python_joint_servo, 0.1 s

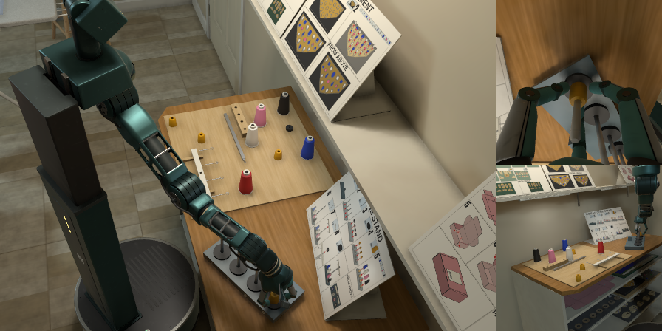R joints 86 53 42 22 -59 147, 158 -621 59, 2 -1 -100, -53 85 -2, 37, tips 0 -27 152, 23 13 152, -23 13 152. Torso joints 640. Base. Camera -432 -1073 1440, 48 48 -74, 74 -68 4
arm.servo_j([1.507, 0.932, 0.729, 0.378, -1.037, 2.567])
arm.gripper.move(0.037)
arm.move_thumb(0.000, -0.027, 0.152)
arm.move_index(0.023, 0.013, 0.152)
arm.move_middle(-0.023, 0.013, 0.152)
torso.move(0.640)
base.move(0.000, 0.000, 0.000)

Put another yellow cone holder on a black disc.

arm.servo_j([1.507, 0.930, 0.794, 0.366, -1.095, 2.593])
arm.gripper.move(0.039)
arm.move_thumb(0.000, -0.028, 0.153)
arm.move_index(0.024, 0.014, 0.152)
arm.move_middle(-0.024, 0.013, 0.153)
